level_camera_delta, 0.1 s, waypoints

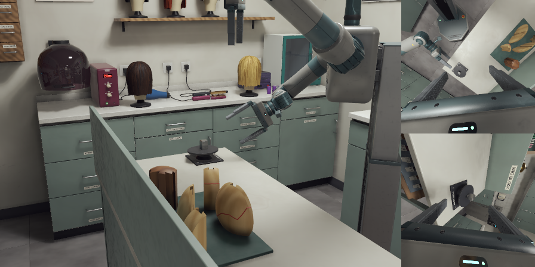R 158 494 1752, -86 50 -12, -50 -87 -7, 128. L 136 83 1573, 0 100 0, -31 0 -95, 128. Base. Camera 635, 0 28 96, 100 1 0

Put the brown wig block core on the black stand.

R499501500500500500500 L483520478500484500497 B500500500
